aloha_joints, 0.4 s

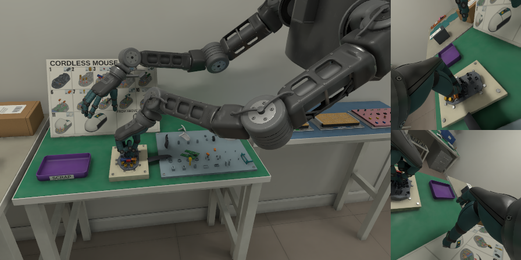R joints 40 18 -25 65 47 -54 -37, 717 -188 113, 23 -2 -97, 71 68 16, 96, tips 15 -12 123, 21 106 124, 4 106 125, -13 107 122. L joints 51 9 -73 67 19 -64 63, 625 -14 37, 0 0 -100, -100 2 0, 0, tips 15 -39 124, 17 -51 125, 7 -43 68, -10 -41 60. Torso joints 424. Base. Camera 581 784 587, -19 -84 -50, -98 19 5
[0.897, 0.158, -1.270, 1.171, 0.326, -1.111, 1.101, 0.00, 0.015, -0.039, 0.124, 0.017, -0.051, 0.125, 0.007, -0.043, 0.068, -0.010, -0.041, 0.060, 0.703, 0.318, -0.442, 1.142, 0.820, -0.941, -0.643, 1.00, 0.015, -0.012, 0.123, 0.021, 0.106, 0.124, 0.004, 0.106, 0.125, -0.013, 0.107, 0.122, 0.424, 0.000, 0.000, 0.000]

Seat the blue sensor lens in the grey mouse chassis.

[0.896, 0.154, -1.270, 1.165, 0.324, -1.107, 1.101, 0.00, 0.015, -0.042, 0.123, 0.017, -0.047, 0.125, 0.007, -0.043, 0.068, -0.010, -0.041, 0.061, 0.702, 0.319, -0.442, 1.144, 0.820, -0.941, -0.643, 1.00, 0.015, -0.012, 0.123, 0.021, 0.106, 0.124, 0.004, 0.106, 0.125, -0.013, 0.107, 0.122, 0.424, 0.000, 0.000, 0.000]
